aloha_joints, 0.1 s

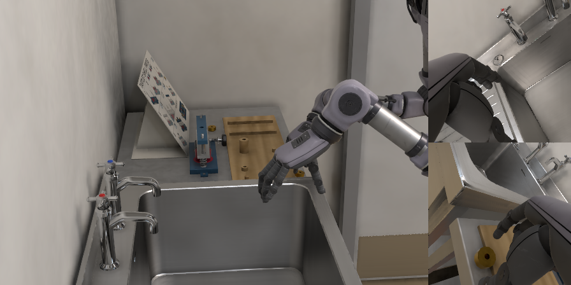R joints -15 5 115 33 -62 -52, 396 -209 37, 21 1 -98, 68 72 15, 39, tips 15 6 124, 23 77 126, 5 43 74, -11 40 66, -27 38 59. L joints 17 41 115 38 -89 16, 520 425 293, 0 0 -100, -100 0 0, 96, tips 15 12 123, 26 -105 124, 5 -106 125, -16 -106 122, -40 -102 103. Torso joints 588. Base. Camera 715 1608 923, -3 -92 -40, -100 4 -3
[0.290, 0.708, 2.009, 0.655, -1.557, 0.279, 1.00, 0.015, 0.012, 0.123, 0.026, -0.105, 0.124, 0.005, -0.106, 0.125, -0.016, -0.106, 0.122, -0.040, -0.102, 0.103, -0.269, 0.080, 2.009, 0.574, -1.084, -0.901, 0.40, 0.015, 0.006, 0.124, 0.023, 0.077, 0.126, 0.005, 0.043, 0.074, -0.011, 0.040, 0.066, -0.027, 0.038, 0.059, 0.588, 0.000, 0.000, 0.000]

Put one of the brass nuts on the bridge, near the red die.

[0.290, 0.707, 2.008, 0.655, -1.557, 0.279, 1.00, 0.015, 0.012, 0.123, 0.026, -0.105, 0.124, 0.005, -0.106, 0.125, -0.016, -0.106, 0.122, -0.040, -0.102, 0.103, -0.266, 0.076, 1.983, 0.577, -1.065, -0.918, 0.30, 0.015, 0.014, 0.124, 0.023, 0.075, 0.126, 0.005, 0.043, 0.074, -0.011, 0.040, 0.066, -0.027, 0.038, 0.059, 0.588, 0.000, 0.000, 0.000]
